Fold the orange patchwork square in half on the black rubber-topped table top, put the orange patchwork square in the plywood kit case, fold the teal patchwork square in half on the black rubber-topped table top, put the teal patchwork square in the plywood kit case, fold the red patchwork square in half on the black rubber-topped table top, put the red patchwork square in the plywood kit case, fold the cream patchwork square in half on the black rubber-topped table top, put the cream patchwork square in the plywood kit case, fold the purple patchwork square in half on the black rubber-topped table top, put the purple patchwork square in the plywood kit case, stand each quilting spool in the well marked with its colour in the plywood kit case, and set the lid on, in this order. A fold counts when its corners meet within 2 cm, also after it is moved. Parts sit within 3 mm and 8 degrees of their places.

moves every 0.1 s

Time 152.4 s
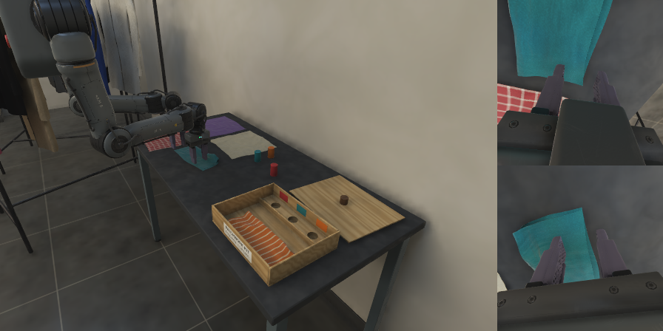C529 R449654537500600500424500435042e396597464 L420653571500600500424500435042e330597558

hold
hold
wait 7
R501503500501500499500 L501503500500500499500
R502507501501500498500 L501507501501500498500
R501510501502500498500 L501510501502500498500
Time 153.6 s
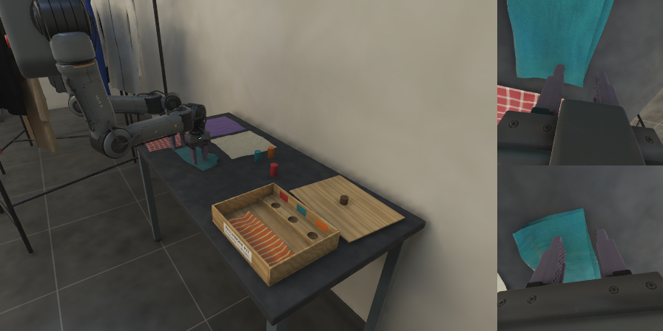C529 R449655537501600501424501435042e396597463 L420655571502600501424502435042e329597558

R502511502502500498500 L501511502502500498500
R502510501502500498500 L501510502502500498500
R502508501502500498500 L501509501502500498500
R500507501 L501506500
R500506500 L500505500
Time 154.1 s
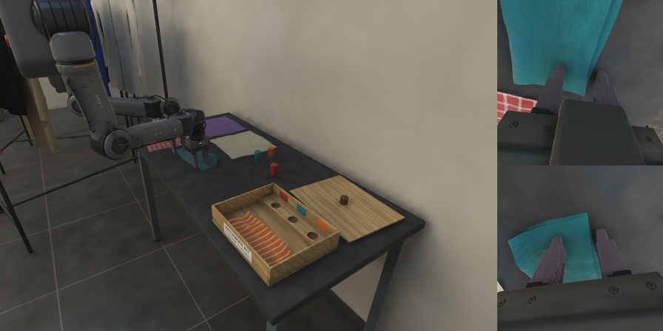C529 R450660538504600504424506435042e397597461 L420660572505600504424506435042e328598560

R501504500 L500504500
R501504500 L500504500
hold
hold
R502503501500500499492 L502503501500500500493
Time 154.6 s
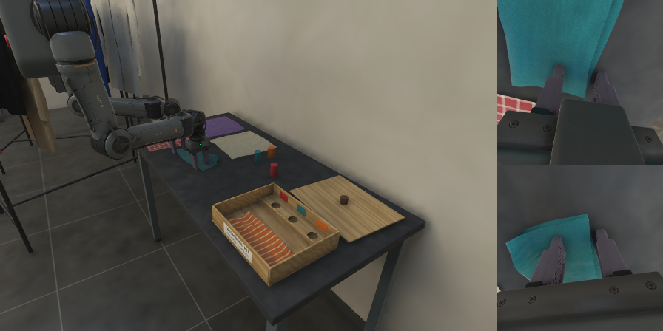C529 R450661538504600504424505435043e397597461 L420661572504600504424506435042e328597560

R503503503501500499483 L504503502500500500484
R505503504 L505502504
R506503505501500499474 L507502505501500498475
R510503508 L507502506
R507502505501500499490 L505502506501500499490
